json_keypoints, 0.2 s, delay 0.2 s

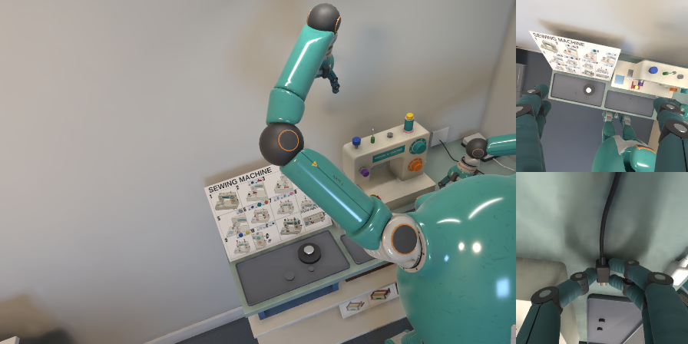R 359 -250 25, 3 31 -95, -99 -13 -8, 12, tips 0 -14 145, 12 16 146, -12 15 147. L 424 230 600, 27 6 -96, 14 -99 -2, 126, tips 0 75 145, 12 -74 147, -12 -74 147. Base. Camera -406 562 1136, 75 -12 -65, -30 -94 -17
{"right": {"points": [355.1, -287.4, 139.0, 374.8, -247.6, 26.4, 343.4, -251.9, 23.9], "thumb": [0.0, -13.6, 144.8], "index": [11.5, 15.6, 146.3], "middle": [-11.5, 15.0, 146.6]}, "left": {"points": [391.6, 222.4, 714.7, 434.7, 157.8, 597.7, 413.9, 302.3, 601.4], "thumb": [0.0, 75.1, 145.4], "index": [11.5, -74.1, 146.5], "middle": [-11.5, -74.1, 146.5]}, "base": [0.0, 0.0, 0.000]}

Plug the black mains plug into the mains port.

{"right": {"points": [367.5, -292.2, 192.1, 382.2, -253.5, 79.0, 362.0, -256.0, 77.4], "thumb": [0.0, 10.9, 131.7], "index": [11.5, -5.1, 137.4], "middle": [-11.5, -5.9, 136.8]}, "left": {"points": [391.6, 222.6, 714.6, 434.7, 157.9, 597.6, 413.9, 302.5, 601.2]}, "base": [0.0, 0.1, 0.000]}
